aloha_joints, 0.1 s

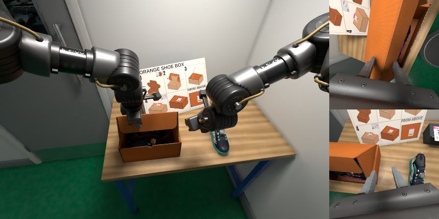R joints 107 29 -124 130 -60 -44 -10, 534 -203 214, 64 7 -77, 22 -97 10, 42. L joints 110 0 -118 94 -61 -1 -89, 572 22 226, 32 -1 -95, -95 4 -32, 49. Torso joints 796. Base. Camera 129 -14 696, 71 -12 -69, -17 -99 0
[1.914, -0.004, -2.062, 1.636, -1.068, -0.017, -1.547, 0.45, 1.868, 0.507, -2.167, 2.263, -1.045, -0.765, -0.181, 0.38, 0.796, 0.000, 0.000, 0.000]

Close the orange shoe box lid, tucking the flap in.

[1.906, -0.011, -2.098, 1.727, -1.042, -0.145, -1.462, 0.44, 1.868, 0.611, -2.164, 2.238, -0.968, -0.757, -0.422, 0.38, 0.796, 0.000, 0.000, 0.000]
